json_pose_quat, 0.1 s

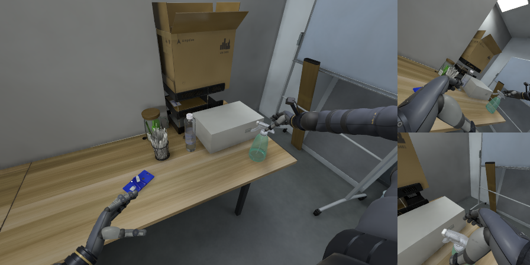R 596 -628 241, 58 33 -74, 55 -84 5, 87, tips 15 -4 124, 21 98 126, 4 99 125, -12 99 122, -28 96 106. L 424 33 218, 7 -98 -21, -98 -2 -22, 96, tips 15 12 123, 21 -106 124, 4 -106 125, -13 -107 122, -28 -104 102. Camera 129 -35 709, 72 -32 -62, -41 -91 0
{"right": {"position": [0.596, -0.628, 0.241], "rotation": [0.079, -0.892, -0.275, -0.350], "gripper": 0.087, "thumb": [0.015, -0.004, 0.124], "index": [0.021, 0.098, 0.126], "middle": [0.004, 0.099, 0.125], "ring": [-0.012, 0.099, 0.122], "little": [-0.028, 0.096, 0.106]}, "left": {"position": [0.424, 0.033, 0.218], "rotation": [0.375, 0.506, -0.590, 0.505], "gripper": 0.096, "thumb": [0.015, 0.012, 0.123], "index": [0.021, -0.106, 0.124], "middle": [0.004, -0.106, 0.125], "ring": [-0.013, -0.107, 0.122], "little": [-0.028, -0.104, 0.102]}}

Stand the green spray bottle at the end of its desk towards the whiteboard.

{"right": {"position": [0.573, -0.640, 0.268], "gripper": 0.096, "thumb": [0.015, -0.012, 0.123], "index": [0.021, 0.106, 0.124], "middle": [0.004, 0.106, 0.125], "ring": [-0.012, 0.106, 0.121], "little": [-0.028, 0.103, 0.103]}}
